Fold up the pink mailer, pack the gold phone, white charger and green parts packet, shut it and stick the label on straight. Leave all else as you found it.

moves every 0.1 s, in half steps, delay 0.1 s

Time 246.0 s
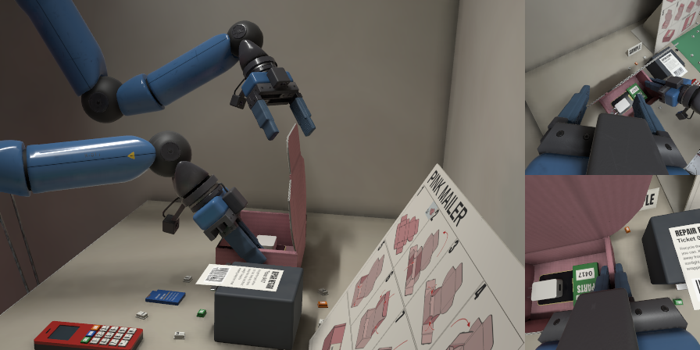C514 R502594492566574491487500401013e386548475 L514549541543572446422500438080e417540576

L501562538500478500500
L514582535497476497500
L517586530497476497500
L511556519499484498500
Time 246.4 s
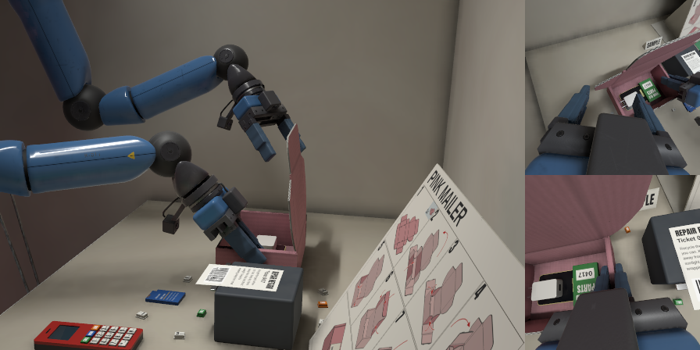C514 R502594492566574491487500401013e386548475 L514566552553571454435500424080e405545578

L505518506
hold
hold
hold
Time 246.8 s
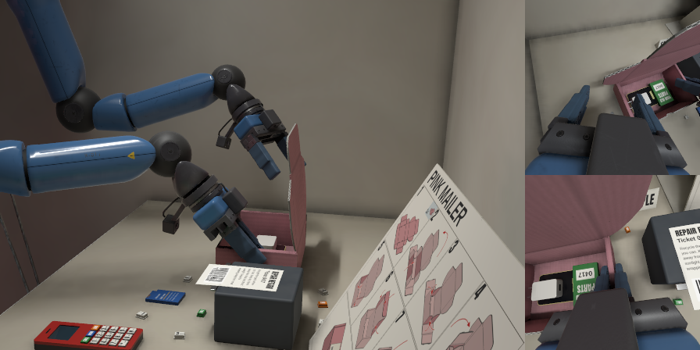C514 R502594492566574491487500401013e386548475 L514570553556571457439500421080e404545578

hold
L504502499
L507502499
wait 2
L506502498500500500490
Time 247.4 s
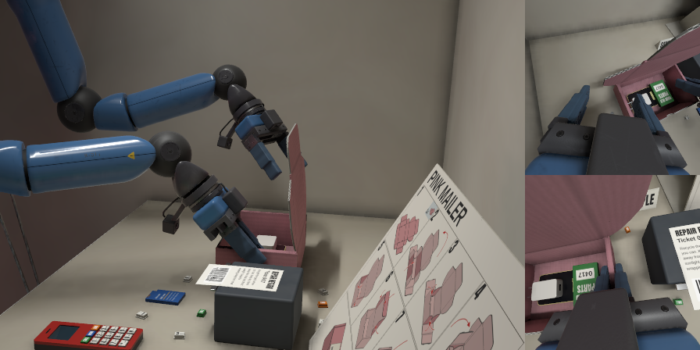C514 R502594492566574491487500401013e386548475 L515570553556571457439500421080e404545578

L529510488
L551518480500502500500
L541514486
L515506493
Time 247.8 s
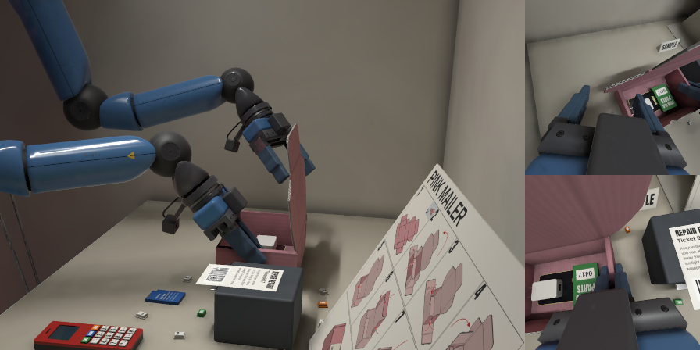C514 R502594492566574491487500401013e386548475 L521572551556571456438500421074e410543577

L496502483
L486504470
L470508470
L458512478
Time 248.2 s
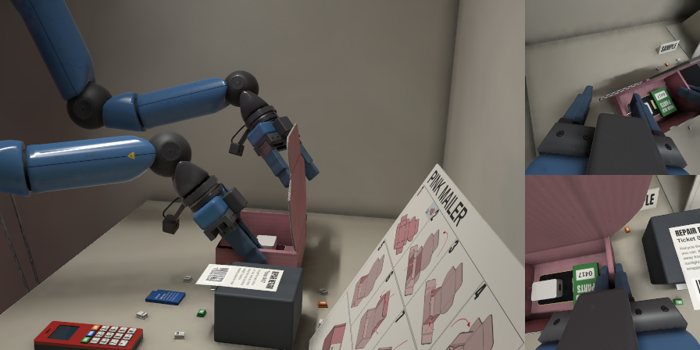C514 R502594492566574491487500401013e386548475 L521573547555571456438500421070e410543576

L452516477
L453524469
L461528460
L474528451
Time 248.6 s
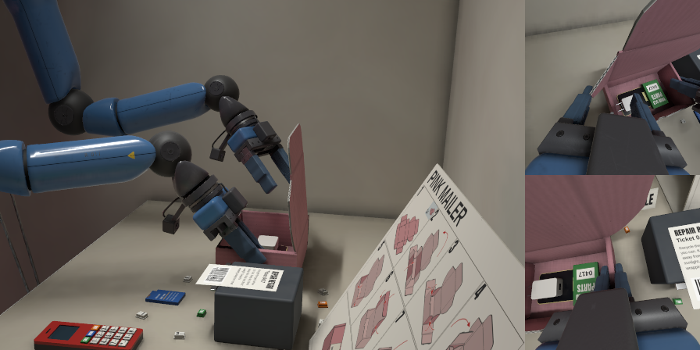C514 R502594491566574491486500401013e386548475 L510576542556570457439501421070e398547575

L489524447
L502520446
L516516447
L531512453
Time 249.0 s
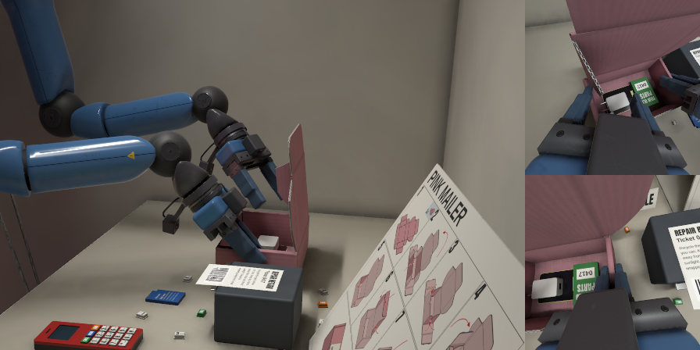C514 R502594491566574491486500401013e386548475 L507580532556571457439500421070e397547573

L543504464
L549500477
L550500484
L546500490
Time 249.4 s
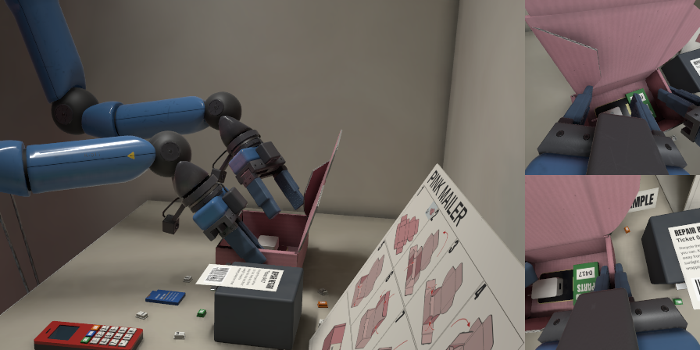C514 R502594491566574491486500401013e386548475 L515581524556571457438500421070e406544570

L529500494
L512500498
L504502499
hold
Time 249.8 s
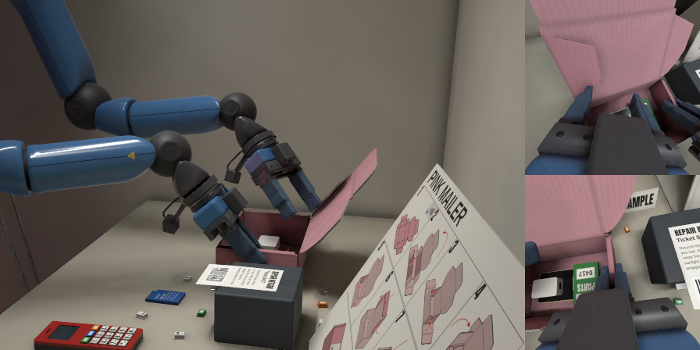C514 R502594492566574491486500401013e386548475 L521581523555571456438500421070e411542568

hold
L506502500
hold
hold
L504502499
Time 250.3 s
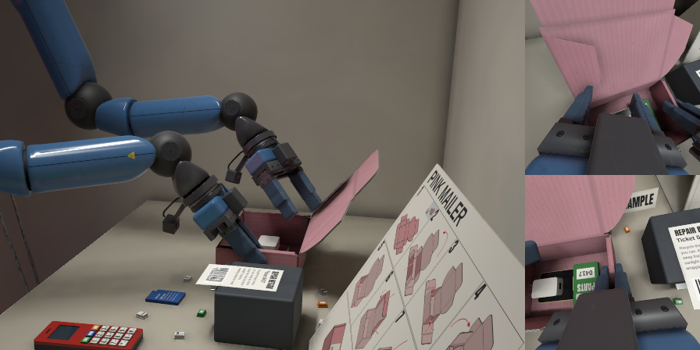C514 R502594492566574491486500401013e386548475 L521581523556571456438500421070e412541568

hold
hold
L498498501
L465490508
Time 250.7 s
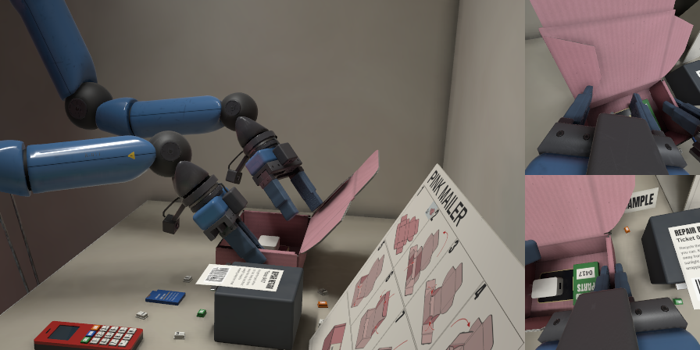C514 R502594492566574491486500401013e386548475 L521581523556571456438500421070e412541568

L428482516
L417482520501498502500
L430486522501494502500
L450498531500482503500
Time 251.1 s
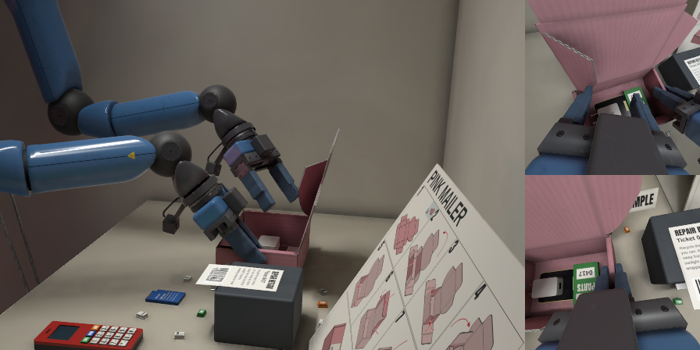C514 R502594492566574491486500401013e386548475 L509577526556571457439500421070e400546571

L468510543501470504500
L481518555501458504500
L487522563501450504500
L495528554501456504500
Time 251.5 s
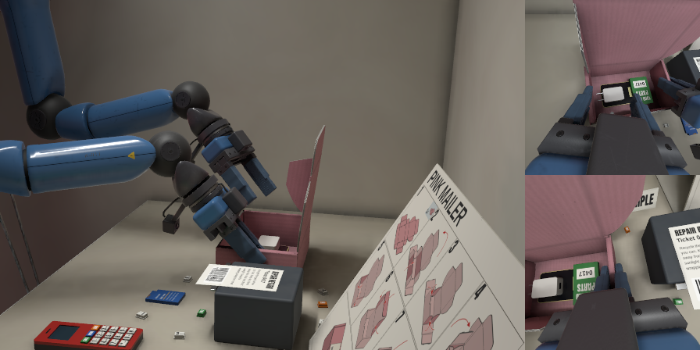C514 R502594492566574491486500401013e386548475 L500579537563573473462499408070e387549574

R497514500 L505532540503466503500
R497508500 L523542525503476503500
R497502500 L537548510501486502500
R497500500 L541548499
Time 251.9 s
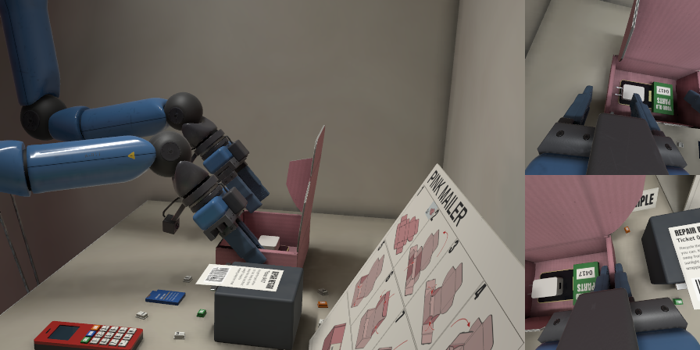C514 R502594492566574491486500401013e386548475 L503587544566574489484500401070e389548574

L536542496
L520524499
R500500500 L506508500
hold
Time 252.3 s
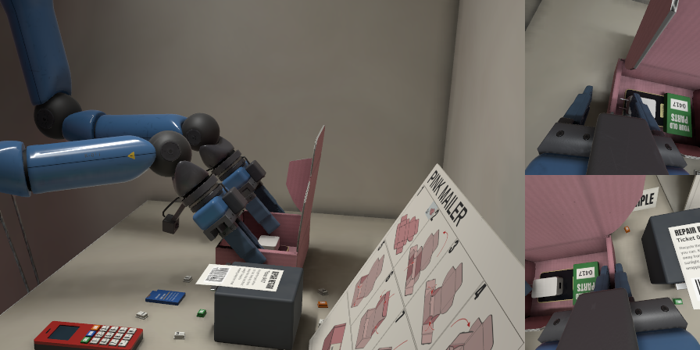C514 R502594491566574491486500401013e386548475 L510594544566574490486500401070e394547572

hold
hold
hold
L497498500
hold
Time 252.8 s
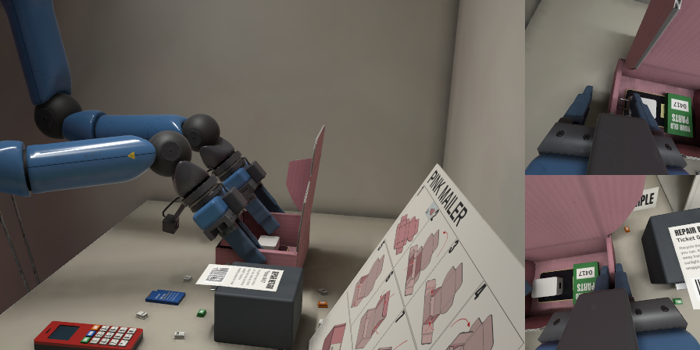C514 R502594491566575491486500401013e386548475 L509594544566574490485500401070e394547572

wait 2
R500500500500500500540 L500500500500500500460
R500500500500500500540 L500500500500500500460
R500500500500500500540 L500500500500500500460
R500500500500500500540
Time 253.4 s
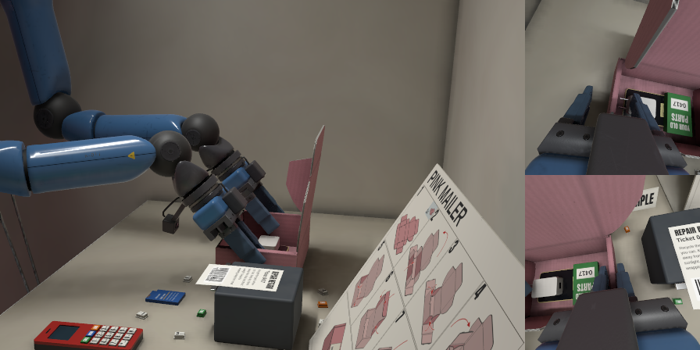C514 R502594491566575491486500401026e386548475 L509594544566574490485500401070e394547572

R500500500500500500537
L500500500500500500460
L500500500500500500464
hold
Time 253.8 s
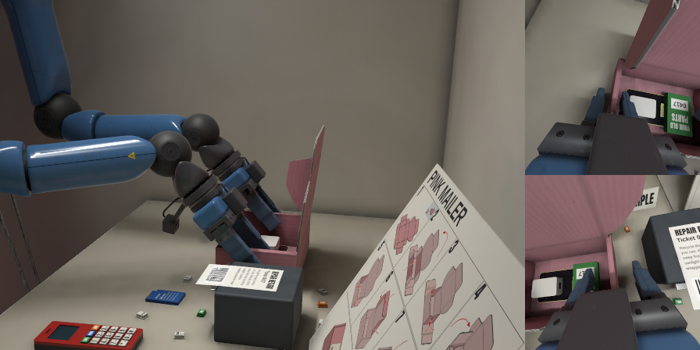C514 R502594491566575491486500401070e386548475 L509594544566574490485500401030e394547572

hold
hold
hold
hold
R483480504
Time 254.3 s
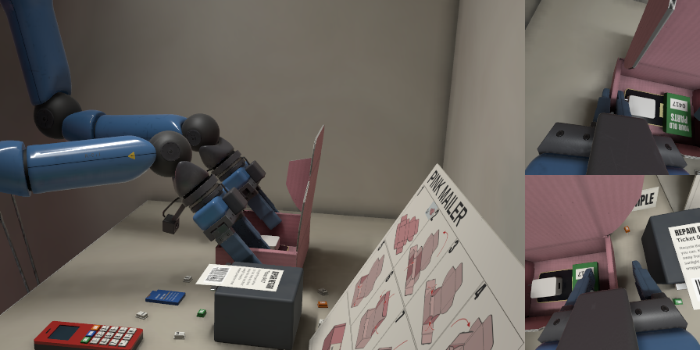C514 R502594491566575491486500401070e386548475 L509594544566574490486500401013e394547572

R455446509500502500500
R450434508
R470446499499494498500
R503456485500478497500
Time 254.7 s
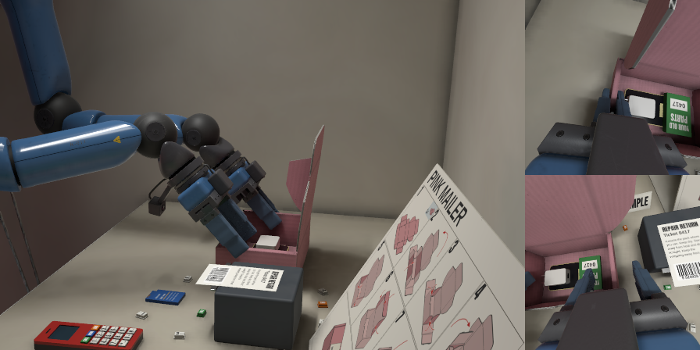C514 R494583493566574491486500401070e379549473 L509594544566574490486500401013e394547572

R533456467502460496500 L500500500
R552454456500448494500 L500504500
R558456454500446494500 L500510500
R557470462499458496500 L500514500
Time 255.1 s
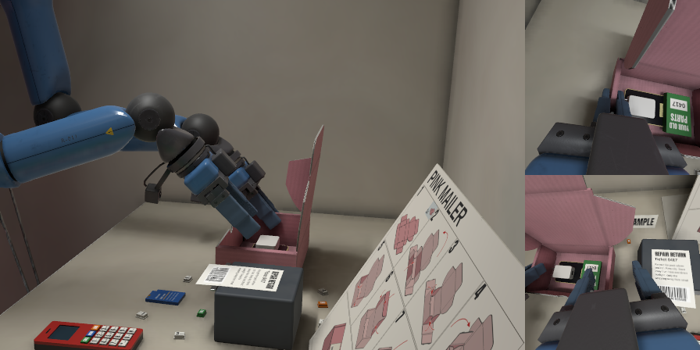C514 R501574485568572513517501402070e385548471 L509594544566574490486500401013e394547572

R560488478500474497500
R558502491500488497500
R549508496
R532508510
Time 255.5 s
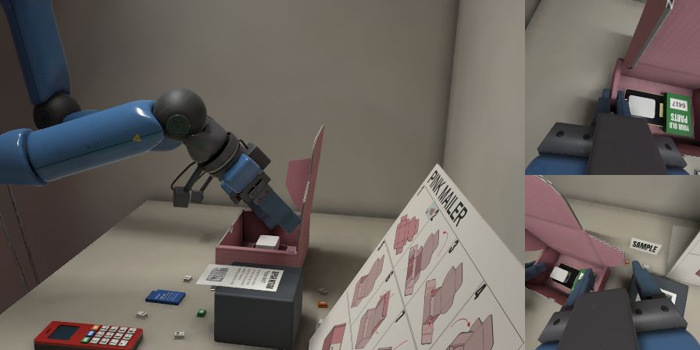C514 R512571481567571525534500406070e395546469 L509594544566574490485500401013e394547572

R513506528498500501500
R490506537
R468508537
R459516535
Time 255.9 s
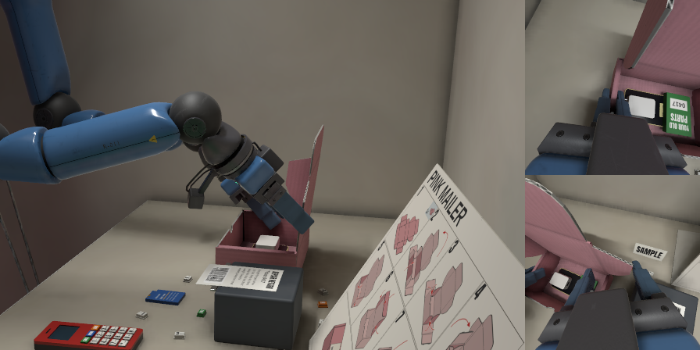C514 R514572486566571524534500406071e395545471 L509594544566574490486500401013e394547572

R458522540
R466524547
R478526555
R492524556
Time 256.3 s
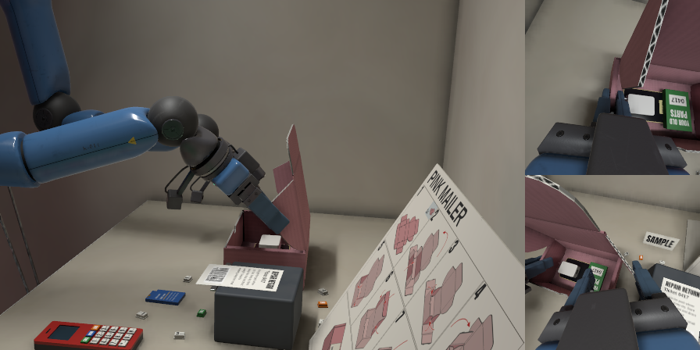C514 R505576495567571523534499406070e388547473 L509594544567574491486501401013e394547572

R505520553
R518516550
R533512543
R543508529
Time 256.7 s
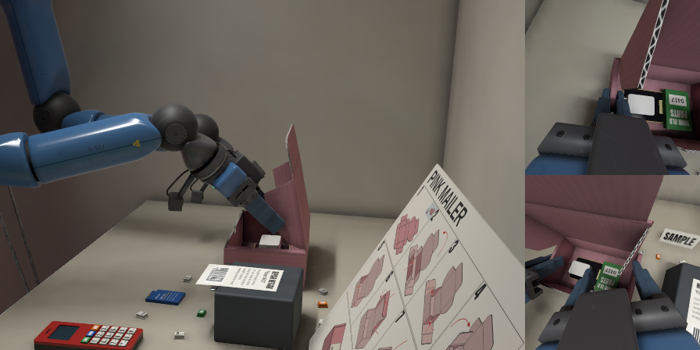C514 R507580505567571523534499406070e392546475 L509594544567574491486501401013e394547572

R551502514
R554502505
R554500499
R541500496
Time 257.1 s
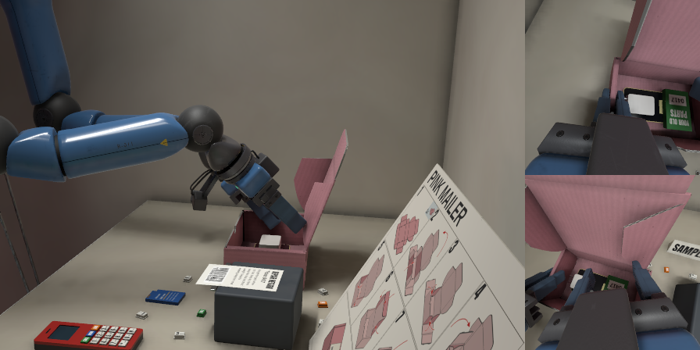C514 R517581508566571524534500406070e402543477 L509594544567574491486500401013e394547572

R521500498
hold
R504500499
hold
